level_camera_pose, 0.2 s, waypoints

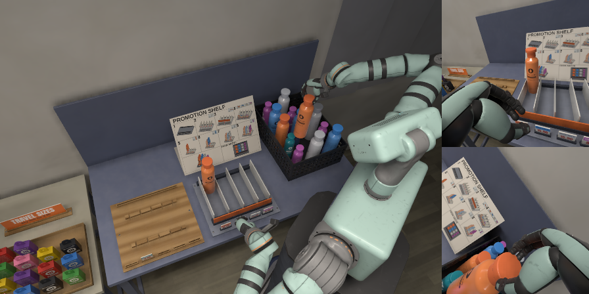R 354 927 979, 0 100 1, -61 -1 79, 38, tips 13 14 104, 21 64 105, 5 65 105. L 92 1122 521, 28 82 51, 88 -1 -47, 13, tips 13 -27 104, 20 -52 106, 6 -52 105. Base. Camera 1348, -1 79 62, 100 1 0
R589732495500600501439499579038t500500500i500500500m500500500 L523781380528582551588499453013t500500500i500500500m500500500 B500500500

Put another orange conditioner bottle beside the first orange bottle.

R577731486500600500429500570023t501520495i499489498m500489497 L523781380528582551588499453012
